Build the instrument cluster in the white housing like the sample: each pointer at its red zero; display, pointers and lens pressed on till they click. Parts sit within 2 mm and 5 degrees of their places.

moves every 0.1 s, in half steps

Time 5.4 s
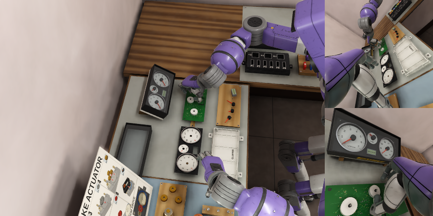C553 R512801489500600500427500569024t516520606i516574608m506544574r490541566e578748531 L522768381473595514499514401096t515512623i521394624m504394625r487393622e596744324

R502536499
R500532500501500502500
R500520500
hold
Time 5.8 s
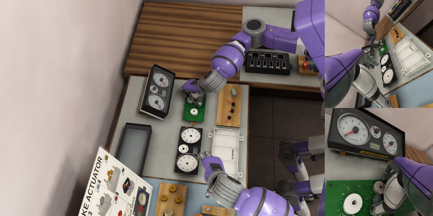C553 R512806489499600500428500569024t516520606i516574608m506544574r490541566e578751531 L522768381473595514499514401096t515512623i521394624m504394625r487393622e596744324

hold
Rt500501500i500498500
Rt501504500i501495500
hold
Rt501504500i501495500
Ri500495500
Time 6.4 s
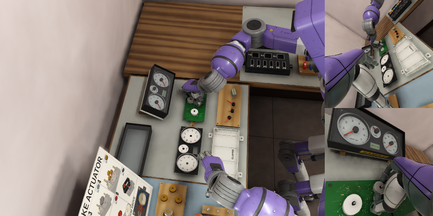C553 R512806489499600500428500569018t517523606i517569607m506544574r490541566e578751531 L522768381473595514499514401096t515512623i521394624m504394625r487393622e596744324

Rt500502500i500495500
Rt500498500i500498500
Rt500502499i500498499m500500499r500500499
Rt500507498i501494497m500500497r500500497
Rt501511497i502491496
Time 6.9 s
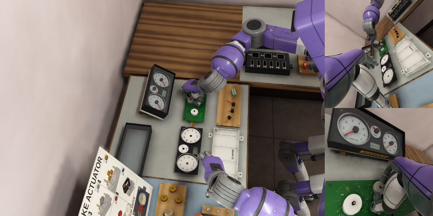C553 R512806489499600500428500569015t517525606i517566607m506544573r490541565e578751531 L522768381473595514499514401096t515512623i521394624m504394625r487393622e596744324

Rm500500497r500500497
Rt501511497i502489496m500500497r500500497
Rm500500497
Rt501510496m500500497r500500497
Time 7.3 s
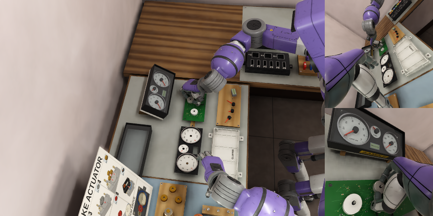C553 R512806489499600500428500569014t517526607i518566608m506544569r490541561e578751531 L522768381473595514499514401096t515512623i521394624m504394625r487393622e596744324

Ri502488495m500500497
R500500500m500500497r500501497
R500486500
R500470500m500500497r500501498
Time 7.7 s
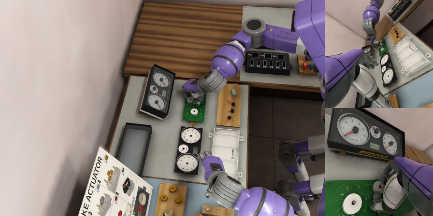C553 R513805489500600500428500569014t518526607i518566608m506544566r490542558e578751531 L522768381473595514499514401096t515512623i521394624m504394625r487393622e596744324

R503452491
R508446476
R518456447m500501499r500501499
R530480422
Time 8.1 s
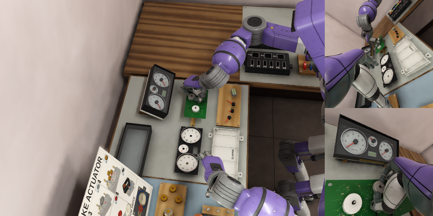C553 R514795484499600500428500569014t518526607i518566608m506544563r490542556e576746529 L522768381473595514499514401096t515512623i521394624m504394625r487393622e596744324

R536492406e472484444
R536498406e473462437
R537498404e474460431
R536498406e478468426
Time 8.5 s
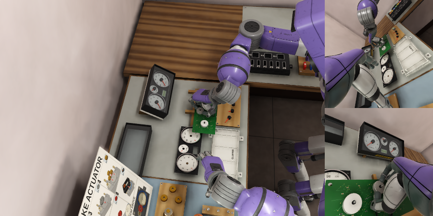C553 R522794463499600500428499569014t518526607i518566608m506545563r490543556e570740515 L522768381473595514499514401096t515512623i521394624m504394625r487393622e596744324

R538500405e481474421
R538500405e484496417
R537500404
R536500406499500498500
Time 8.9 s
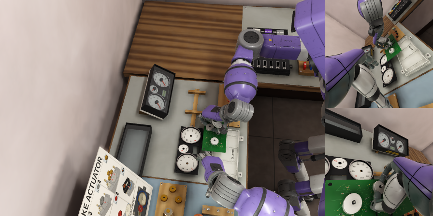C553 R530794443499600500428499569014t518526607i518566608m506545563r490543556e567738498 L522768381473595514499514401096t515512623i521394624m504394625r487393622e596744324

R535502407
R531508417
R524522441
R513534470
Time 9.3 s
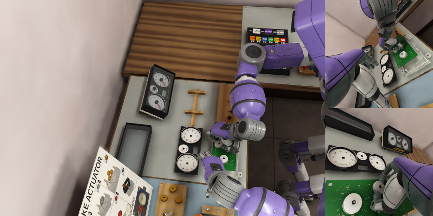C553 R537796426500600500428500569014t518526607i518566608m506545563r490543556e567740482 L522768381473595514499514401096t515512623i521394624m504394625r487393622e596744324

R503526491
R501510497
hold
hold
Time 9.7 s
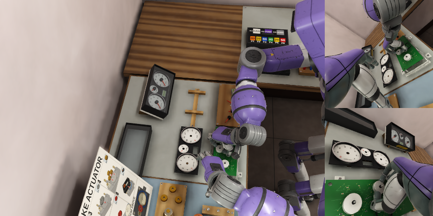C553 R538800424500600500428500569014t518526607i518566608m506545563r490543556e567742481 L522768381473595514499514401096t515512623i521394624m504394625r487393622e596744324

R498500501502500499500
R499502503503500498500
R499506503503500498500
R501512502
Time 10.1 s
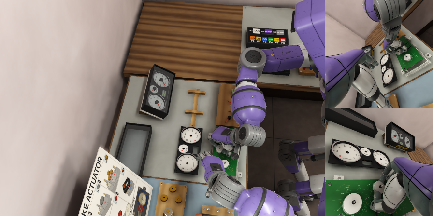C553 R538801425501600502428499569014t518526607i518566608m506545563r490543556e567743480 L522768381473595514499514401096t515512623i521394624m504394625r487393622e596744324

R500516500502500499500
R500518500
R500518500
R500518500
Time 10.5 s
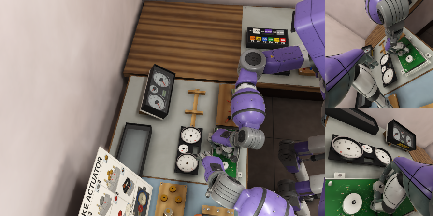C553 R538804425501600502428499569014t518526607i518566608m506545563r490543556e567745479 L522768381473595514499514401096t515512623i521394624m504394625r487393622e596744324

R500512500
hold
hold
Rt500505498i500494497
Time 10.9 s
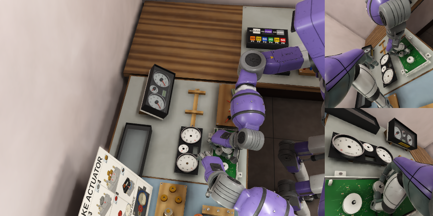C553 R538806425501600502428499569014t518526607i518566608m506545563r490543556e567745479 L522768381473595514499514401096t515512623i521394624m504394625r487393622e596744324

Rt500499500i500499500
Ri500501500
Rt500498500i501502500
Rt500498500i500502500
Rt500497500i500503500
Rt499496500i499506500m500499504r500499504
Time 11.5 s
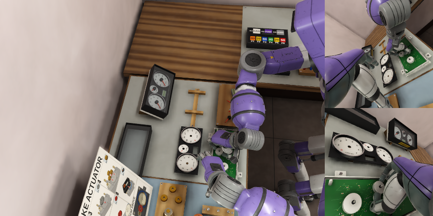C553 R538806425501600502428499569019t518523607i518568608m506545563r490543556e567745479 L522768381473595514499514401096t515512623i521394624m504394625r487393622e596744324

Rt499498499i498506499m500498507r500498506
Rt499500499m500498507r500497507
Ri498504500m500500506r500499505
Rm500501504r500500504
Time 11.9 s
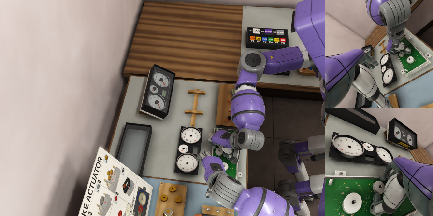C553 R538806425501600502428499569021t517521606i517572607m506543571r490540563e568745479 L522768381473595514499514401096t515512623i521394624m504394625r487393622e596744324

Rm500501503
hold
Ri499502501m500500501
hold
R498488501
